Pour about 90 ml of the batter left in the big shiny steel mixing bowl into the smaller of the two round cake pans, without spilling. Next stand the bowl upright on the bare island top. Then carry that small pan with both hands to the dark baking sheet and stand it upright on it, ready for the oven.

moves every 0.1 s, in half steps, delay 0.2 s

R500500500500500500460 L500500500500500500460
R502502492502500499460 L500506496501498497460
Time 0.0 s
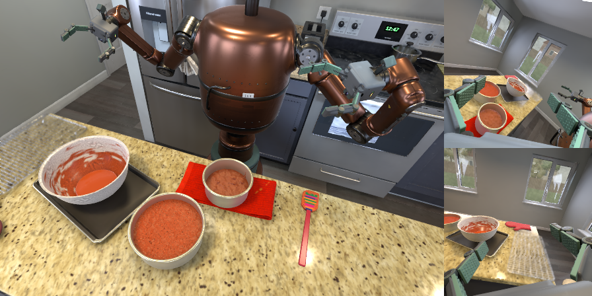C544 R368598482469519407412458521138e428656577 L561578391404507474473475593138e650649443

R505504476503500498460 L496514489504494495460
R511510450506500494460 L492526479507490489460
R515514422509500492460 L489536469512486484460
R522520397513502490460 L486544464514484480460
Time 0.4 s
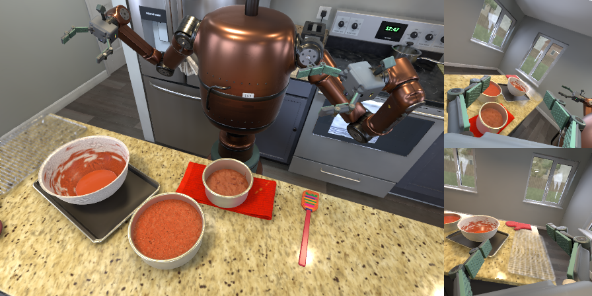C544 R369599479469521407411459521118e426655577 L560580390405510471470474592115e651648444

R526524381515502489460 L485550462516482479460
R533526373515502487460 L484552463516482479460
R538528370517502486460 L485552465515480478460
R545528370519502485460 L483552466515480478463
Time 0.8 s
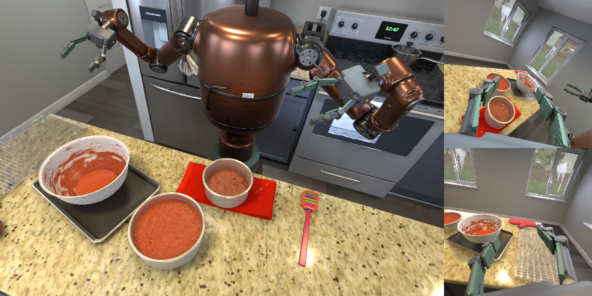C544 R373602461470530409409463519081e415648574 L558588384410523464458471586079e656642444

R551530372519502485500 L480552470515480478500
R560530376519500485500 L480552473517482477500
R566532379519500485500 L480552477517482477500
R574532384519500485500e405414391 L479552480517480477500
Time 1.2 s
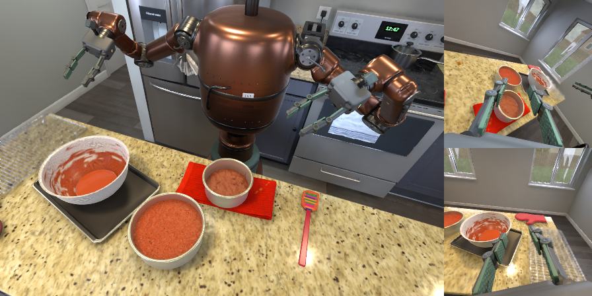C544 R380607440472541413406470516045e397636563 L554597378418537457446470578043e661632441

R579534388519502485500e413408381 L478552482515480478500
R587532395519502485500e422404372 L477552483515480478500
R593534400519500485500 L478552485515482478500
R599534408519500485500 L477552488516482479500
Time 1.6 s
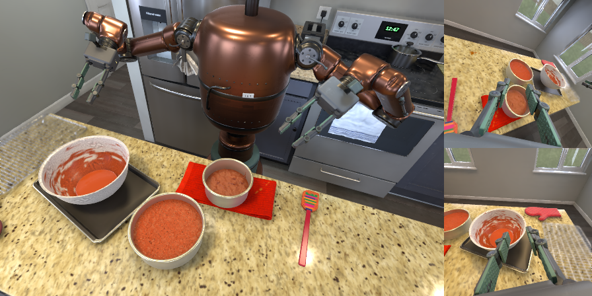C544 R393613421475552419404476514041e382622545 L550605375428551453433471569042e663621436

R602534416519500485500e464430350 L477550492516482479500
R607532425519500485500e481462338 L476550495516480479500
R613532432519500485500e498496328 L476550498515480478500
R623534436519500485500e513518322 L472550500517480477500
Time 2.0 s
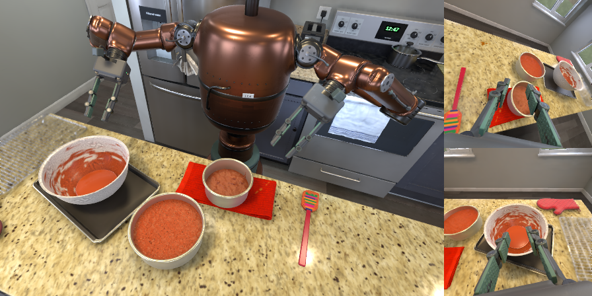C544 R407618408479561424403482513041e375611528 L547613373439562451425473560042e661614430

R628534442517500486500e531530321 L471550503518482478500
R632532449517500486500 L471550505518482478500
R633532458515500487500 L470550508516482479500
R635530466515500487500e559512353 L469550511515482478500
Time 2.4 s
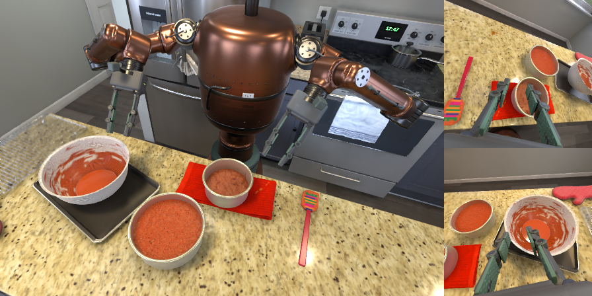C544 R429624396484571432401490512041e378613492 L542622373455575451414479547042e651608415

R635530471515500487500e558492368 L467550514515482478500
R638530476514500488500e555466379 L468550516515482478500
R639530480514500488500e557450386 L466548517515482478500
R639530485514500488500e561448393 L471542517514484480500e420490449
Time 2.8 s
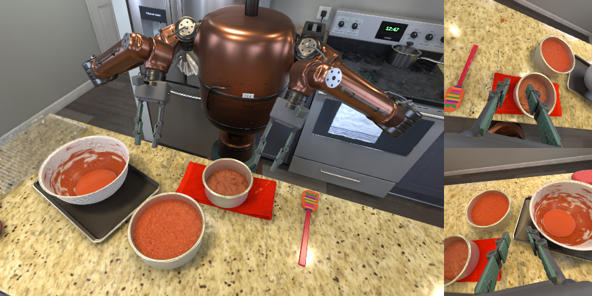C544 R451630391489578439401496512041e388613468 L536631375470584454408487536042e637608404

R638530487514500488500e570458397 L475536517512486484500e436482461
R634530488514500488500e574464404 L482524513509490488500e457480474
R626526490512500489500e576472415 L491514508e476488486
R608522491511498491500e567484432
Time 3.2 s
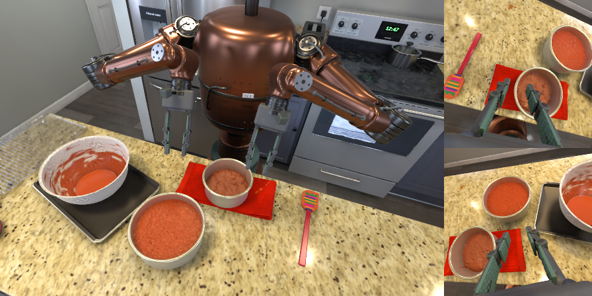C544 R474635388494583445401501513041e399605450 L532637378482589458404494527042e626606397

R582518494509498492500
R554512497
R527506498502500496500
hold
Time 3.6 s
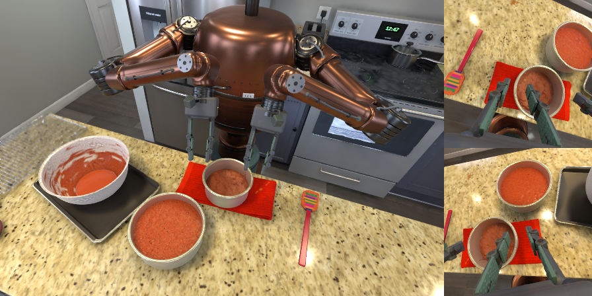C544 R489638387497586450401504513041e409604440 L532638378484590459404495527042e624606396

hold
hold
R501510497500500500493 L499512498500500500493
R500522493 L500524496
R502544487 L498546492
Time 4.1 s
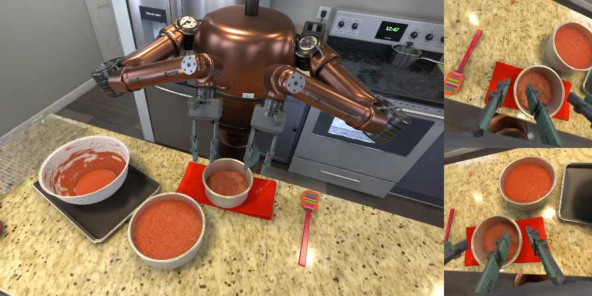C544 R491638387498586450401505513041e410604440 L531638378484590459404495527042e625606396

R503560485 L497562488
R503568485 L497570488
R502566487 L498568489
R501556490 L499556494
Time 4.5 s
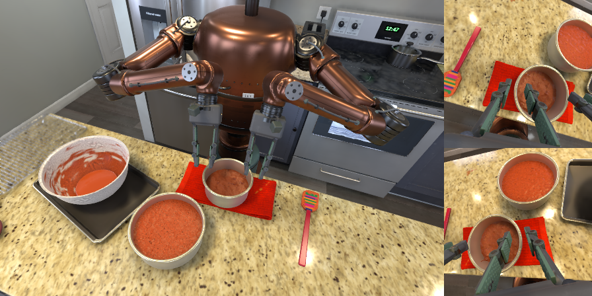C544 R491646385498587450401505513034e411609440 L531645376484590459404495527035e626610397

R501544495 L500544496
R501528497 L499526498
hold
L500504500
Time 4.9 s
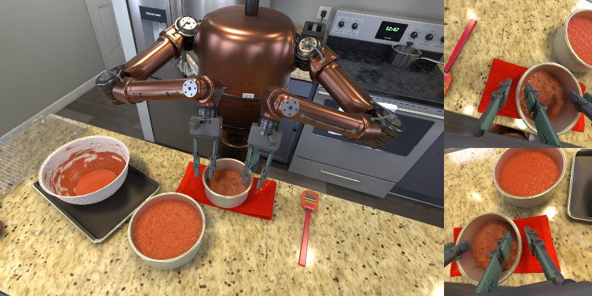C544 R491655383498587450401505513034e411613442 L531655375484590459404495527035e627615399

R500500500499500498466 L500500500500500500465
R500498500
hold
hold
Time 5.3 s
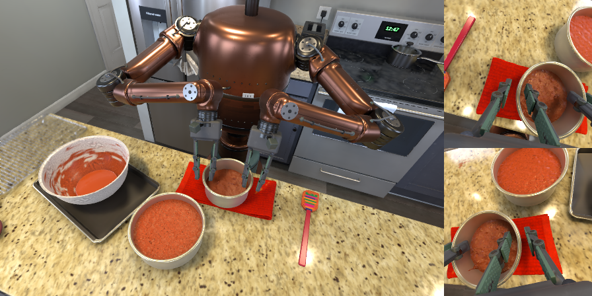C544 R491656383498586450401505513032e410614442 L531656375484590459404495527030e627615399

hold
hold
hold
hold
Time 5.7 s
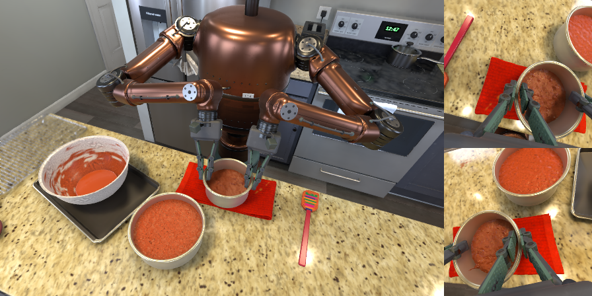C544 R492656383499586450401506512013e411614442 L530656375483590460404494527012e627615399

hold
hold
R494484501 L506484499
R490470503 L503468501
R475450510 L488448507
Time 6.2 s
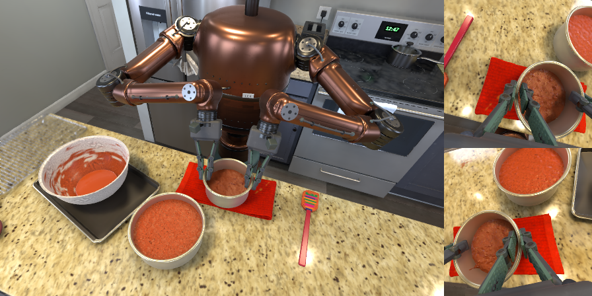C544 R492656383500586450401507512012e410614442 L530656375483590460404494528012e627615399

R456440520 L469440518
R425452534 L438452533e420468458
R400470546 L413470545e396458451
R384488555 L397486554e379446450
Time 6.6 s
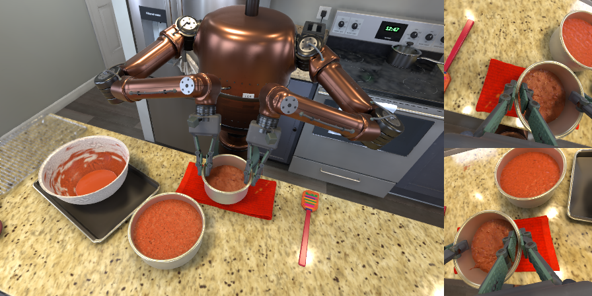C544 R489649384500586449401507512012e406609445 L527649376483590460404494528012e621612395

R377494559 L391494558e368448456
R378496561 L391496558499498498500e368444463
R378496561 L391496558e364452472
R378496561 L391496558e366442480
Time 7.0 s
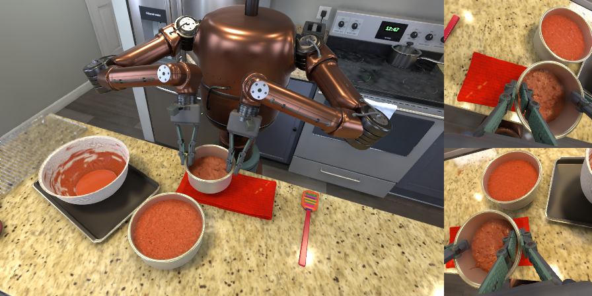C544 R472647393501586449401508511012e391607461 L510647385483590459404494527012e601604388

R378496561 L391496558e361454490
R376496562 L391496558e362466501
R381498562 L393498559e363468510
R388504558 L400504555e375462515
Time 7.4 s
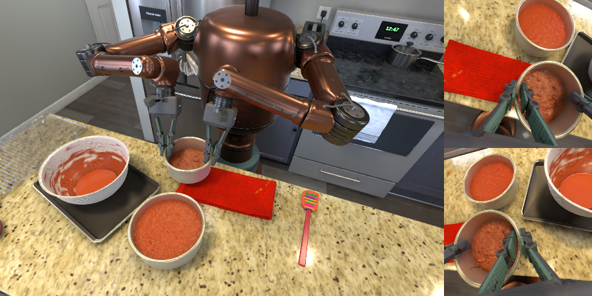C544 R453647402501586449401508511012e378602485 L491646394482590459404493527012e579597385

R400512551 L414512547e393472518
R427522537 L441524534e422490517
R455528521 L467530519
R478522510 L491524508
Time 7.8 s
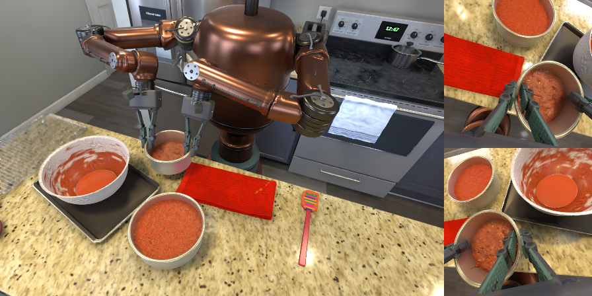C544 R438648410501586449401508511012e374595503 L476647402482590460404494527012e564593387

R489512504
hold
hold
hold
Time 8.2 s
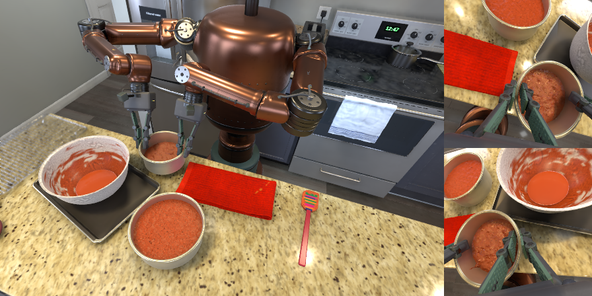C544 R433652412501586449401508511012e373592510 L471652405482590460404493528012e559595389

hold
R494506501 L506504499
R496514500 L504512500
R497522502 L503522501
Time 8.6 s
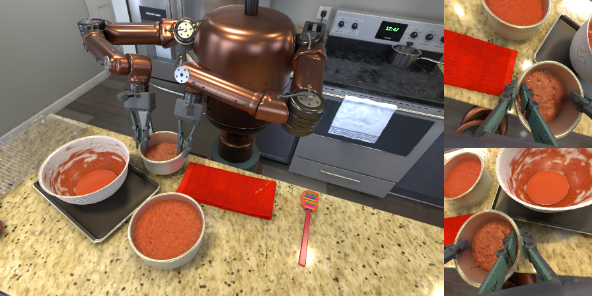C544 R433652413501586449401508511012e373592510 L471652405482590460404493528012e559595389

R498524501 L501524502
R499524503 L501524502
R501522502502502503525 L501520502498496497525
L501514502
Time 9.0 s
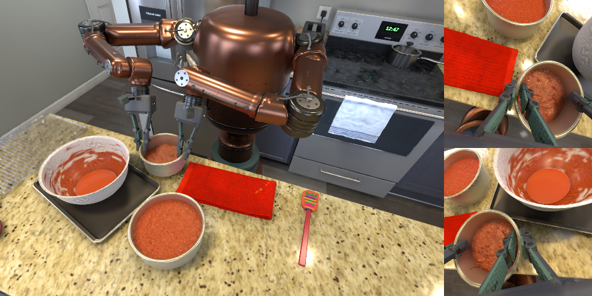C544 R433656413500586449401507512012e373595509 L471655405482590460404493528012e559597389

L499506503499498498500
hold
hold
hold
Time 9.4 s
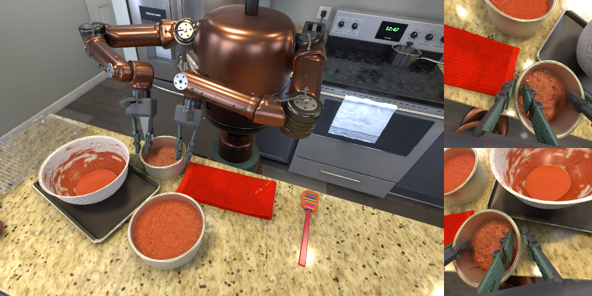C544 R432658413499586450401506512033e373596508 L471658405484590459404494526032e558598389

hold
hold
R501486502 L501484502
R500470504 L504464502
R501442509499500503500 L515434505501500502500
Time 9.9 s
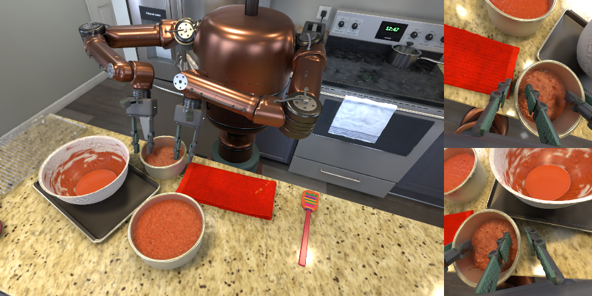C544 R433658413499587450401506513037e373596508 L471658405484590459404494526037e557598389

R501420509499498503500 L531416505501500506500
R503406501495490507500 L567426496505500516500
R505406488492482514525 L605452486508500526500
R506422474486474520500 L632476477511500531500
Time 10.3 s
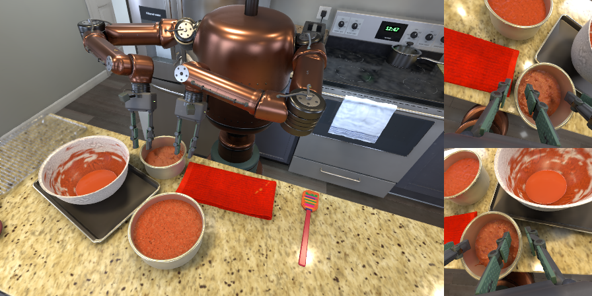C544 R432651414498586450401505512037e373592509 L472649406483590459404493526037e559593388

R509440463483470523500 L644486473511500535500
R506454458483468526500 L637488477510500533500
R504460459483466526500 L624490479509500532500
R504460459483466526500 L599492484507500524500
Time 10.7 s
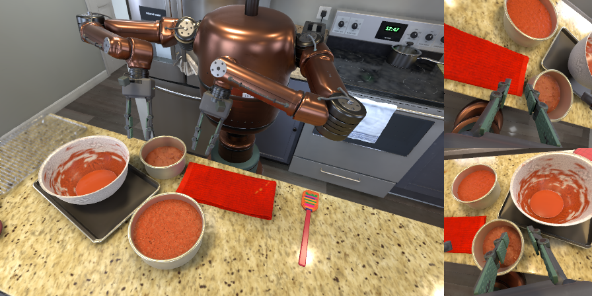C544 R433636410497582443400495498057e373587508 L494643402466587464407474526037e598597386

R504462459483468526500 L574494488506500518500
R503464461482470524500 L542496492
R502468464484472521500 L519498496
R500474472488478516500
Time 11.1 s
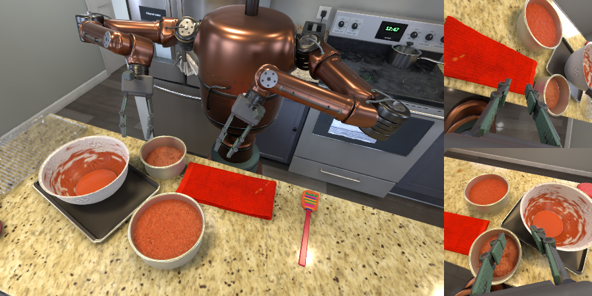C544 R434630403497576435404479480062e373586506 L510641399454582467412460525037e624599394

R501480478491484512500
hold
hold
R502498499498498501500
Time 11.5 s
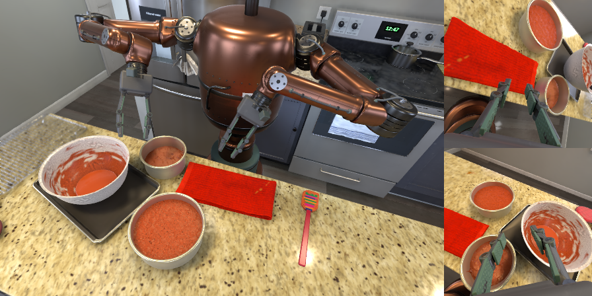C544 R434626398498571430409469471062e373586505 L511641399453582468412459524037e625599395

hold
hold
hold
R499510491500504500486
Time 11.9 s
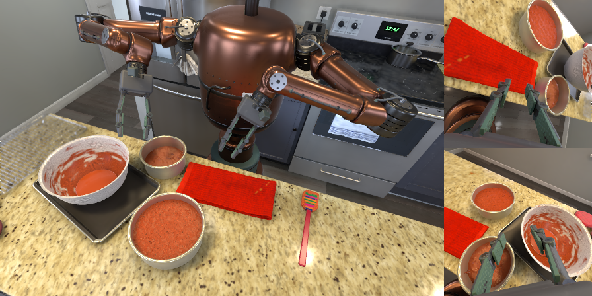C544 R434625398499570429411467470062e373586505 L511641399453582468412459524037e625599395

R498522480500510500500
R497540463500516500500
R495554447500522500500e513550426
R495568438500526500500
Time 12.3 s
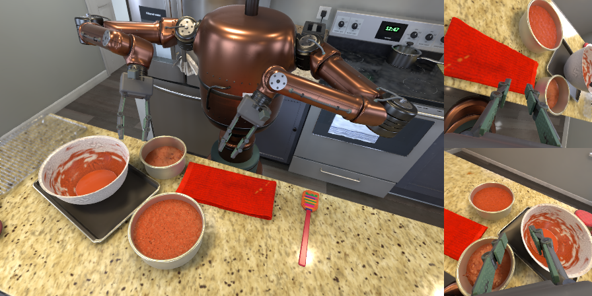C544 R434628395496570429409467473049e374589501 L511641399453582468412459524037e625599395

R492572438500526500500
R489572449500520500500
R485568462500514500500
R482564476
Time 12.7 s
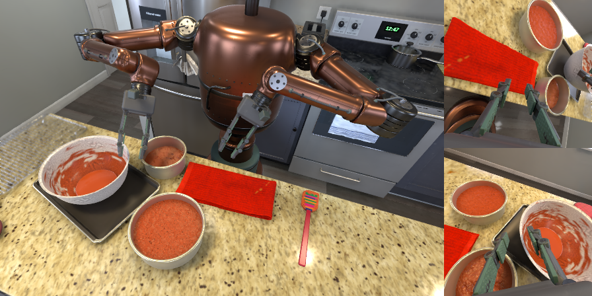C544 R433640385486571430406468486048e377599489 L511641399453582468412459524037e625599395

R482560485
R484552488
R488542491498500501500
R491528496
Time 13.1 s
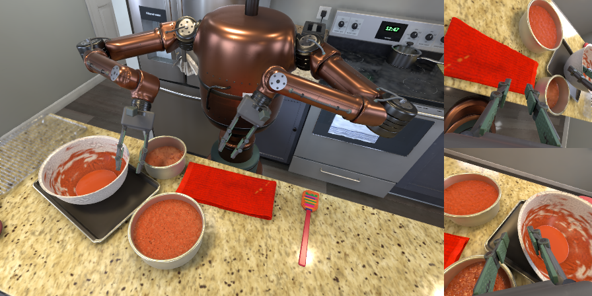C544 R430650381484571431406468489048e378605488 L511641399453582468412459524037e625599395

hold
hold
R500500500500500500460
R500500500500500500460
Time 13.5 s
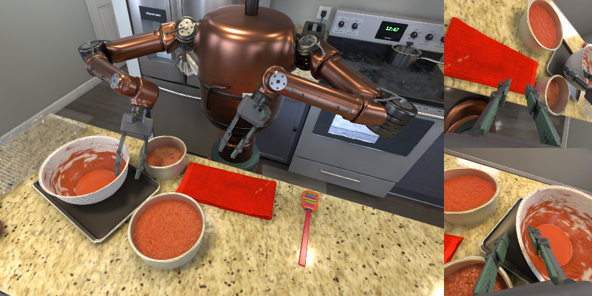C544 R429653381484570431406467489048e378607488 L511641399453582468412459524037e625599395

R500500500500500500460
R501498502500500500460
hold
hold
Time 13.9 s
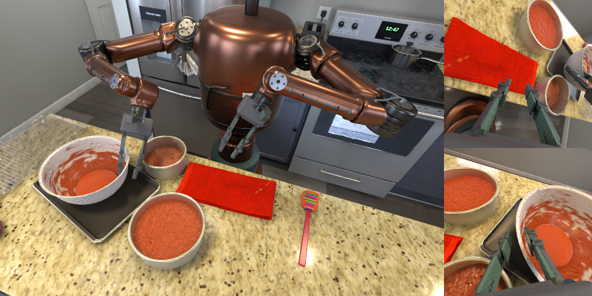C544 R429653381484570431406467489024e378607488 L511641399453582468412459524037e625599395

R500500500
R500500500
hold
hold
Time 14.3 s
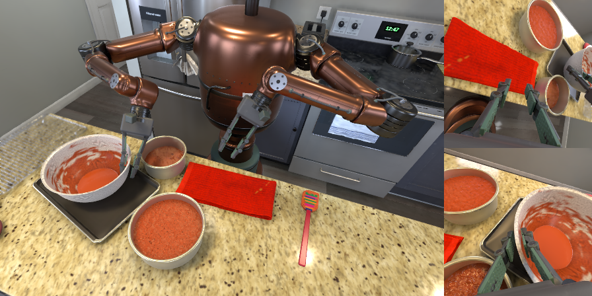C544 R429653381484570431406468489018e378607488 L511641399453582468412459524037e625599395

R500488500
R501472502
R503444501
R506420503
R513396506
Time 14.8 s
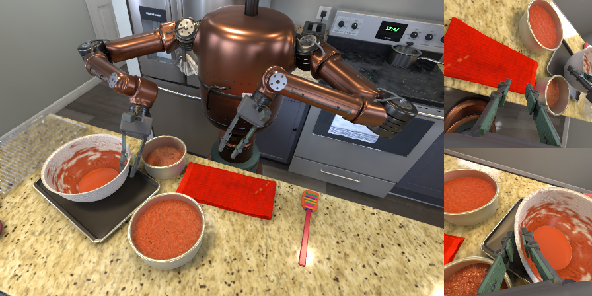C544 R429650381485571431406469489018e378605489 L511641399453582468412459524037e625599395

R518386508
R519386510e502444476
R522398510e504450475
R519420510e504460479
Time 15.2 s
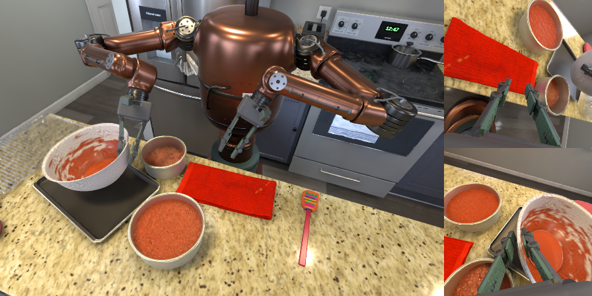C544 R431634382485571431406469489018e377598486 L511641399453582468412459524037e625599395

R517440509
R510464506
hold
hold
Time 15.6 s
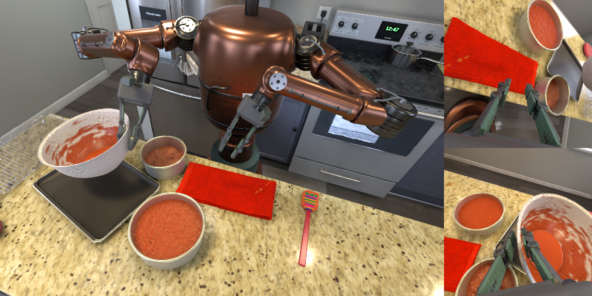C544 R434623383485571431406469489018e378593483 L511641399453582468412459524037e625599395

hold
R511492507501500502500
R527484515502498496500
R549470525505496488500
R568458535506496483500
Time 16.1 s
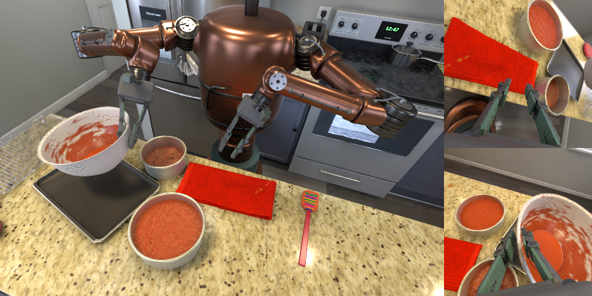C544 R434622383485570431406469489018e378592483 L511641399453582468412459524037e625599395

R588446544507494473500
R603438551509492467500
R608436555510492462500
R605440555511492459500
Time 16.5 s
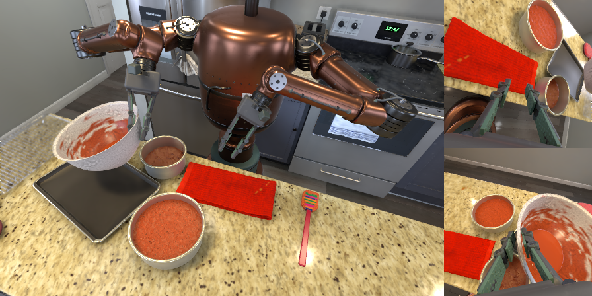C544 R446615389496575433403483486018e379591479 L511641399453582468412459524037e625599395

R595448554512492456500
R585454551511492455500
R571460547513494454500
R563464545514494455500
